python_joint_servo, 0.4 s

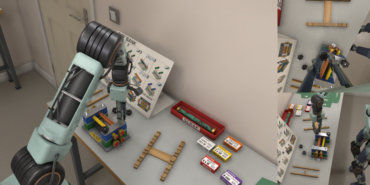R joints 9 36 35 106 -27 46 -79, 485 146 127, 0 1 -100, -88 -48 0, 29. Torso joints 426. Base. Camera -139 -493 974, 59 51 -63, 66 -75 0
arm.servo_j([0.163, 0.623, 0.606, 1.857, -0.469, 0.805, -1.382])
arm.gripper.move(0.029)
torso.move(0.426)
base.move(0.000, 0.000, 0.000)

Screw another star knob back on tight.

arm.servo_j([-0.021, 0.572, 0.369, 1.856, -0.284, 0.765, -0.577])
arm.gripper.move(0.000)
